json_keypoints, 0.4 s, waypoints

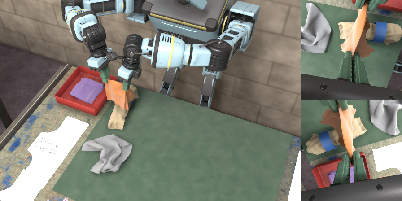R 539 -168 1064, 13 19 -97, 99 -2 13, 8. L 540 -73 1062, 13 -17 -98, -99 0 -13, 4. Base. Camera 1406 502 2158, -58 -31 -75, -44 90 -3
{"right": {"points": [523.2, -190.7, 1181.1, 524.7, -168.1, 1062.4, 552.6, -168.6, 1066.0]}, "left": {"points": [524.9, -52.6, 1179.4, 528.5, -72.9, 1060.6, 552.1, -72.9, 1063.7]}, "base": [0.0, 0.0, 0.000]}

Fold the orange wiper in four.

{"right": {"points": [523.2, -191.4, 1181.2, 526.7, -169.0, 1062.7, 550.7, -169.5, 1065.8]}, "left": {"points": [525.1, -52.5, 1179.2, 530.6, -72.6, 1060.6, 550.5, -72.6, 1063.3]}, "base": [0.0, -67.7, 0.000]}
